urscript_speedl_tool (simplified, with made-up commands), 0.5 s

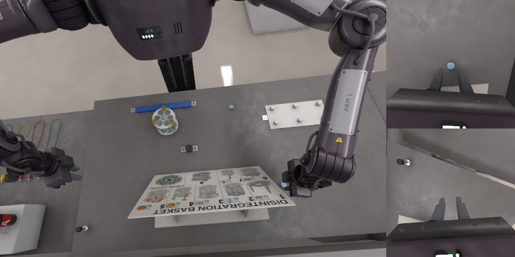R -458 633 119, 0 100 0, -48 0 88, 25. L 275 733 93, 0 100 0, -12 0 -99, 33. Base. Camera 790, -8 92 39, 100 9 0

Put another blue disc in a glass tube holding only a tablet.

right: speedl(in_tool([0.000, 0.000, 0.000, 0.00, 0.00, 0.00]), a=5)
right: rq_move(198)
left: speedl(in_tool([-0.004, -0.001, 0.016, 0.00, 0.00, 0.00]), a=5)
left: rq_move(180)
set_base([0.000, 0.000, 0.000])
